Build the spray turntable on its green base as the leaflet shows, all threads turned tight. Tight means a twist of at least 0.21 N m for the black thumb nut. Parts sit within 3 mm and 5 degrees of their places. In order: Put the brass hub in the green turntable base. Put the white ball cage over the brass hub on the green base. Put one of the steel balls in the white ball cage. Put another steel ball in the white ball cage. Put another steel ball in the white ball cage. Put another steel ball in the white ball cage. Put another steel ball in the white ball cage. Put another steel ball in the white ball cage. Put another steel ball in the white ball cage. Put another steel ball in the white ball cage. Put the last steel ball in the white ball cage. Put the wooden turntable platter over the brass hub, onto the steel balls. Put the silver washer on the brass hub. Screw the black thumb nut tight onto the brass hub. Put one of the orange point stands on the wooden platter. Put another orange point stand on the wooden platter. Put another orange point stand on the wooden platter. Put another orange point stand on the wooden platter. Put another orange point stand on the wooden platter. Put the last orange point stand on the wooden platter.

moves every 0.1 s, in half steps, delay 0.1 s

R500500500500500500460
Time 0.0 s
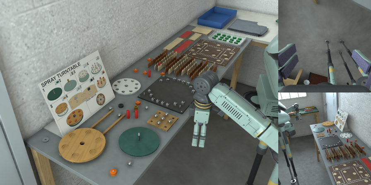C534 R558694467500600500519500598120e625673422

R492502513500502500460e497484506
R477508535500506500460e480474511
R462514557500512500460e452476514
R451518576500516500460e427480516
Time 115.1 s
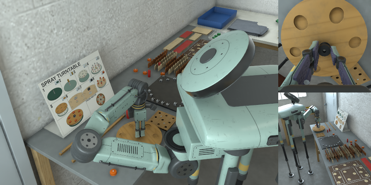C534 R497728509500600500469500595028e454675430

R500502500500522500500
R500502500500548500500
R500502500500576500500
R500502500500598500500e484544516
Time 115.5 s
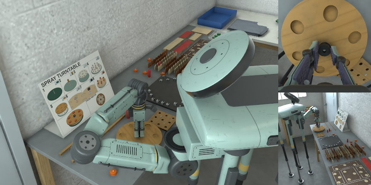C534 R497728509500600500502500600027e452680432

R500502500500608500500e493518507
R500502500502612500500e500502500
R500502500502614500500e498508500
R500502500500614500500e500500500
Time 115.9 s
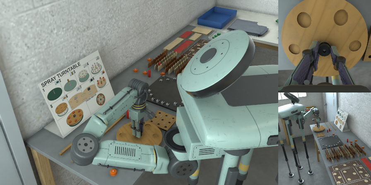C534 R497728509500600500574500567027e451683433

R500502500500612500500e498504500
R500502500500610500500e498502498
R500502498500612500500e501496496
R500502498500610500500e498504498
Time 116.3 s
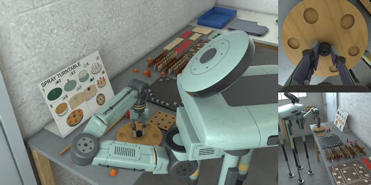C534 R497728509500600500600500491027e451683433

R500502498500612500500e500500498
R500502498500614498500e500504500
R500502498500610500500e500500498
R500502498500610500500e500500498
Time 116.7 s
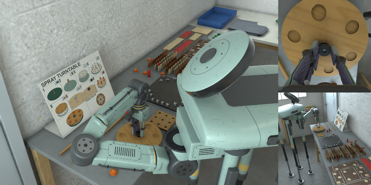C534 R497728509500600500560500420027e451683433

R500502498500610500500e498506500
R500502498500612500500e500500498
R500502498500612500500e500502500
R500502498500612500500e500502500
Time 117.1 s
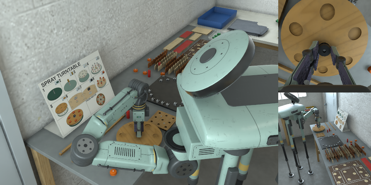C534 R497728509500600500484500401027e451683433

R498502498500612500500e500500498
R498502498500610500500e500504500
R498502498500612500500e502498498
R498502498500612500500e500504500
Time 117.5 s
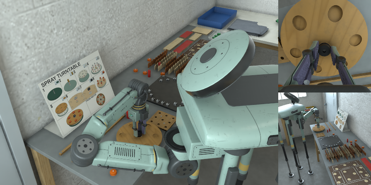C534 R497728509500600500416500446027e451683433

R498502500500610500500e500502500
R498502500500606500500e495518507
R498502500500588500500
R498502500500564500500
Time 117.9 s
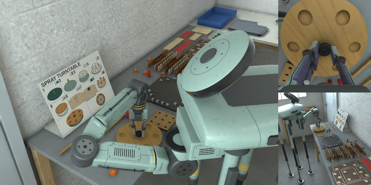C534 R497728509500600500402500517027e450687434

R498502498500536500500e497516506
hold
hold
hold
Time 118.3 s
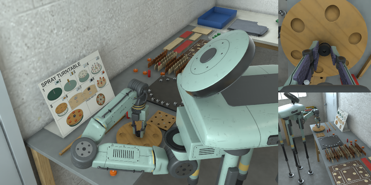C534 R497728509500600500406500533027e449689435

R498502498500500500510
hold
hold
R500500500
hold
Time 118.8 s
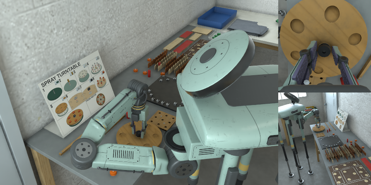C534 R497728509500600500406500533038e449690435

hold
R500500500500486500500
R500500500498464500500
R500500500498434500500e510464489
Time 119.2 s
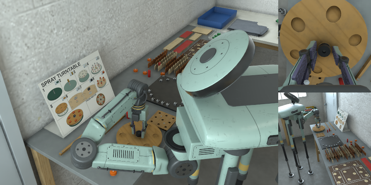C534 R497728509500600500402500521038e450688435

R500500500500406500500
R500500498500386500500e520442474
R502500498500384500500e524434475
R502500500500382500500e520450483
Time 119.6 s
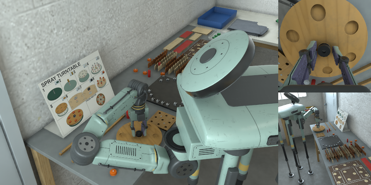C534 R497728509500600500416500446038e454676430

R502500500500382500500e511476491
R500500500500382500500e502496498
R500498500500380500500e498506502
R502500500500380500500e498502502
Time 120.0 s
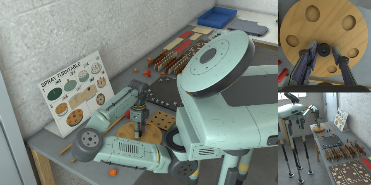C534 R497728509500600500489500401038e455673429

R502500500500382500500e500498502
R500500500500382500500e500502502
R500500502498382500500e498502502
R500500502498382500500e502494502
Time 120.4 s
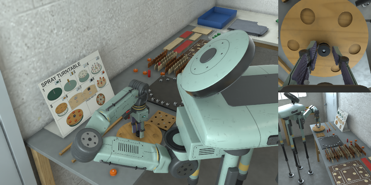C534 R497728509500600500570500429038e455673429

R500500502500382500500e500502502
R500500500500384500500e498506502
R500500500500384500500e500498500
R500500502500380500500e500500502
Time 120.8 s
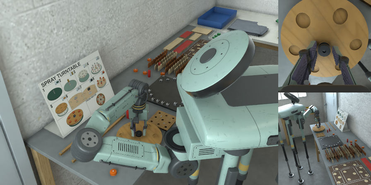C534 R497728509500600500600500509038e455673430

R500500502500380500500e498506502
R498500500500382500500e500502500
R498500500498384500500e500498500
R500500500500384500500e498504500
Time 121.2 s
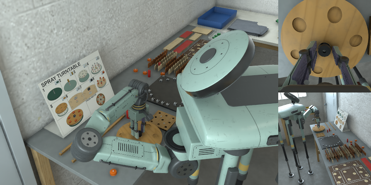C534 R497728509500600500556500583038e455673430

R500500500500382500500e500500498
R498500500500382500500e503496496
R498500500500382500500
R498500500500396500500e507486495
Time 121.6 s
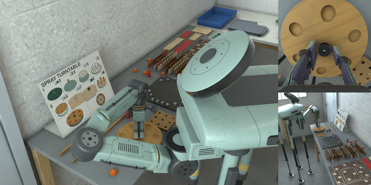C534 R497728509500600500471500596038e456671429

R500500498500418500500
R500500500500450498462e504492497
R500500500500478500500
R500500500500494500500
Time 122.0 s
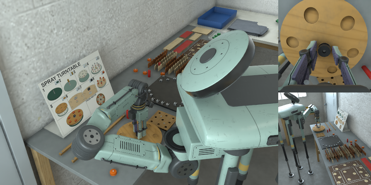C534 R497728509500600500435500576031e457669428

hold
hold
hold
R500500500500512500500
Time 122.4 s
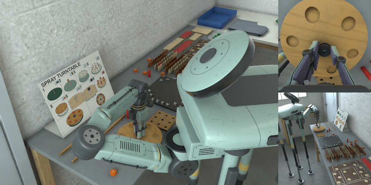C534 R497728509500600500435500576027e457669428

R500500500500534500500
R500500500500564500500
R500500500500592500500
R500500500500606500500
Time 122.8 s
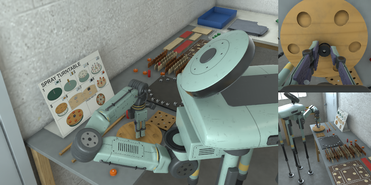C534 R497728509500600500474500597027e453677431

R502500500500610500500
R502500500500610500500e490528513
R502500500500612500500e496512503
R502500500500612500500e500498500
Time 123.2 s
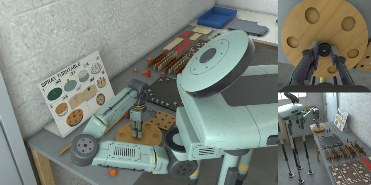C534 R497728509500600500553500585027e451684434

R502500498500612498500e501498496
R502500498500612498500e500500498
R500500498500612500500e500500498
R500500498500614500500e498506500
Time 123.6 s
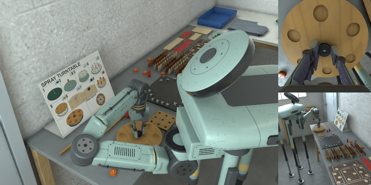C534 R497728509500600500599500517027e451684434

R500500498500610500500e498504498
R500500498500612500500e500498498
R500500498500612500500e501496496
R500500498500612500500e503492494
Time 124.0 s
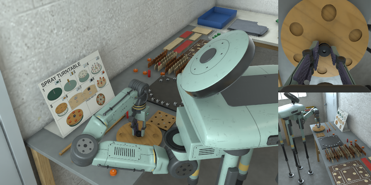C534 R497728509500600500579500439027e451684434

R500500498500612500500e501496494
R498500498500610500500e498504498
R498500498500610500500e501498496
R498500498500610500500e498506498
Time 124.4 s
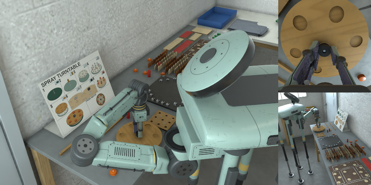C534 R497729509500600500508500400027e451683433

R498500498500614500500e500500498
R498500498500612500500e500498498
R498500500500612500500e498504498
R498500500500610500500e500500498
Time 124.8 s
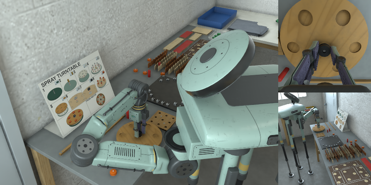C534 R497729509500600500431500427027e451684433

R498500500500614500500e500502502
R498500500500612500500e500500500
R498500500500610500500e496514503
R498500500500600500500
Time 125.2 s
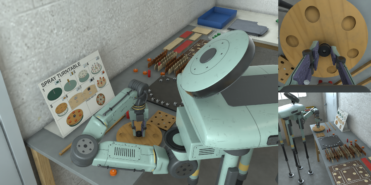C534 R497729509500600500400500503027e450685434

R498500500500576498500e492538515
R500500500500548498500
R500500500500522500500
hold
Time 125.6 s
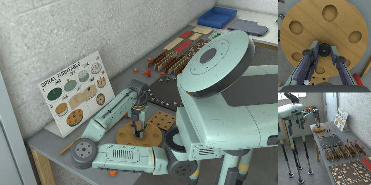C534 R497729509500600500409500541027e449691436

hold
R500500500500498500510
hold
R500500500500500500500
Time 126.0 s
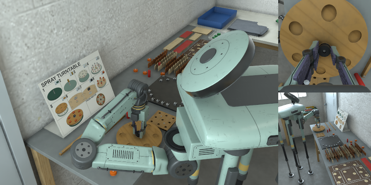C534 R497729509500600500409500541034e449691436

hold
R500500500500496500500
R500500500500476500500
R500500500500450500500e506474487
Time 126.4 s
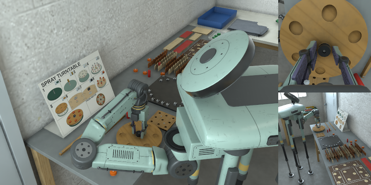C534 R497729509500600500406500535037e449690436

R500500498500418500500
R500500498500394500500e515446476
R500500498500384500500e522436475
R500500500500382500500e524434475
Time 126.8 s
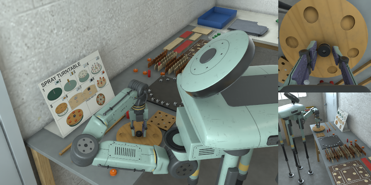C534 R497729509500600500407500464037e452679431

R502500500500382500500e514462486
R502498500500384500500e505488495
R502500500500382500500e502494498
R500500500500382500500e502496498
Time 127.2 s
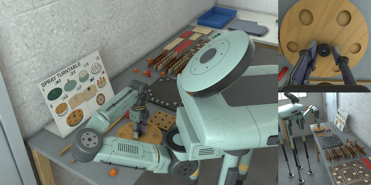C534 R497729509500600500469500405037e455673429

R500500500500380500500e502494498
R500500500500382500500e500498500
R502500500500382500500e498504502
R502500502500380500500e500500502
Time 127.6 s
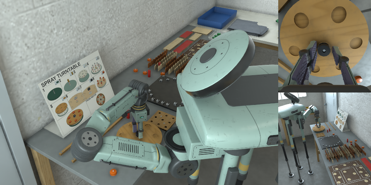C534 R497729509500600500554500416037e455673429

R500500502500380500500e502496500
R500500502500380500500e498504502
R500500500500380498500e498506502
R500500502500384498500e502496500
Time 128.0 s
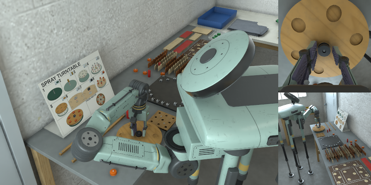C534 R497729509500600500599500489037e455673429

R500500500498382500500e500500502
R500500500498382500500e497506504
R498500502500384500500e500500500
R498500502500384500500e500498498
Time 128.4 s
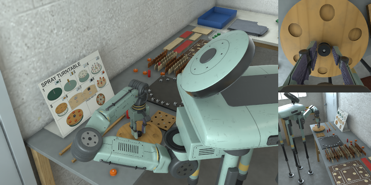C534 R497729509500600500571500570037e455673430

R498500500500382500500e498506500
R498500500500380500500e500502500
R500500500500380500500e502496498
R500500498498384500500e509482495
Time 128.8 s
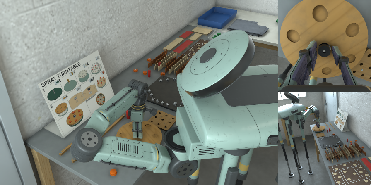C534 R497729509500600500492500600037e455673429

R500500498498404500500e502496498
R498500500500434500463
R498500500500464500500
R500500500
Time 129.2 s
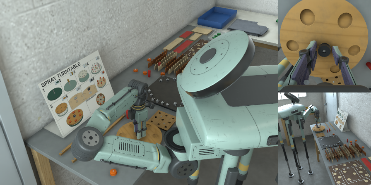C534 R497729509500600500442500582034e456671429

hold
hold
hold
R500500502502504500500
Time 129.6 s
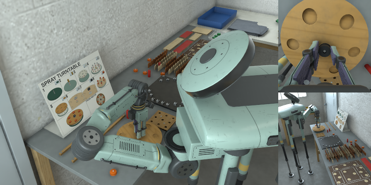C534 R497729509500600499441501581027e456670429

R500500502502524500500
R500500502502552500500
R500500502502584500500
R502500502502606500500
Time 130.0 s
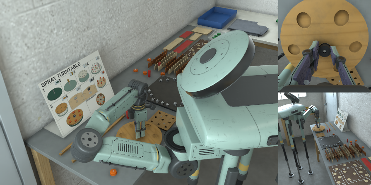C534 R497729509500600500484500599027e453676430

R502500502502618500500
R502500502502620500500e490530513
R502500500502620498500e500506502
R502500500502618498500e500506500
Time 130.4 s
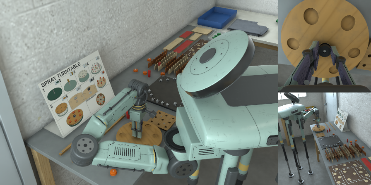C534 R497729509500600500558500582027e451683433

R504500499500620498500e500500498
R504500499500618498500e500500500
R502500498500620498500e498504498
R502500498500618498500e501498496
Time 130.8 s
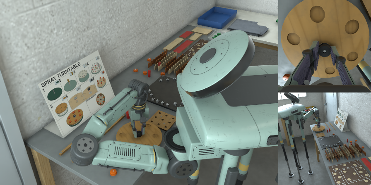C534 R497729509499600500600501507027e451684434

R503500496500618498500e498508498
R503500496500618498500e498508498
R501500496500618498500e501498492
R501500496500620500500e499504496
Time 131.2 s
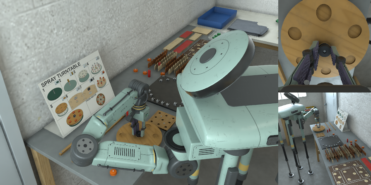C534 R497729509500600500568500427027e451684433

R501500496500618500500e500502498
R499500496500618500500e503494494
R499500496500620500500e499504496
R499500496500620500500e500502498
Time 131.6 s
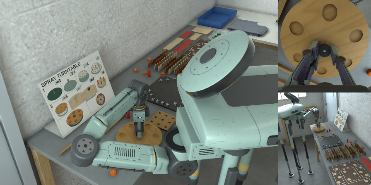C534 R497729509500600500486500401027e451684433

R496500497500618500500e501498496
R496500497500618500500e500502498
R496500497500616500500e500500498
R496500499500618500500e500500500
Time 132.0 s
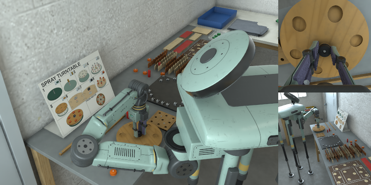C534 R497729509500600500409500458027e451684433

R496500499502618500500e500504498
R496500499502612500500e495522505
R498500502500596500500
R498500502500570500500e492530513
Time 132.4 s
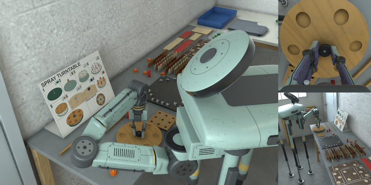C534 R497729509500600500403500526027e449689435

R498500502500536500500
R498500502500512500500
hold
hold
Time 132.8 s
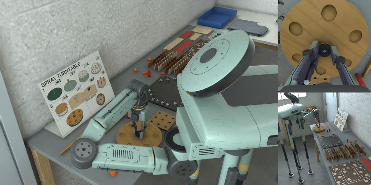C534 R497729509500600500409500542027e449690436

R498500502500498500510
hold
hold
hold
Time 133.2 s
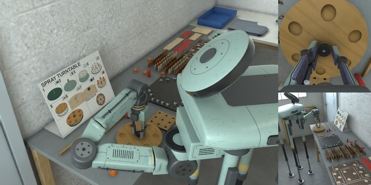C534 R497729509500600500409500542037e449690436

R500500498500496500500
R500500498500476500500
R500500500500448500500
R500500500500416500500e511458481
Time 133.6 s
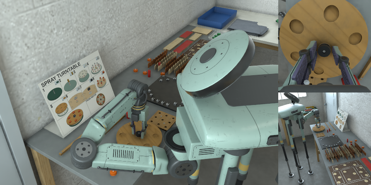C534 R497729509500600500403500524037e450688435

R500500498500394500500
R502500498500384500500e522436475
R502500500500382500500
R502498498500382500500e516462486
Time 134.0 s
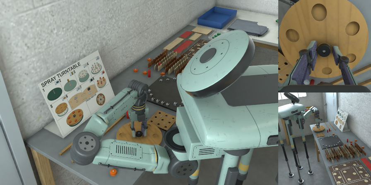C534 R497729509500600500417500444037e454676430

R500498498500382500500e509482493
R500500500500384500500e502494498
R500500500500380500500e498506502
R502500500500380500500e497506504
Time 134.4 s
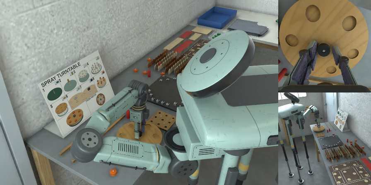C534 R497729509500600500490500400037e455674429

R502500500500380500500e502496502
R502500502500380500500e500500502
R500500502500380500500e497506504
R500500502498384500500e500494500
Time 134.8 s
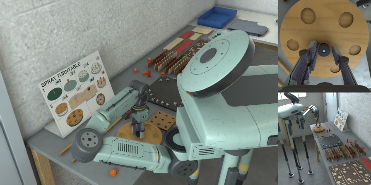C534 R497729509500600500572500430037e454674430

R500500500498382500500e502494500
R500500500500380500500e502498498
R500500502500380500500e502494498
R500500502500380500500e498500500
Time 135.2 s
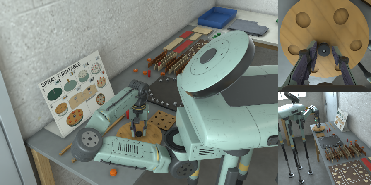C534 R497729509500600500599500511037e455672430

R500500502500382500500e496508501
R498500500500382500500e500500498
R498500500500382500500e500500498
R500500500500384500500e498506502
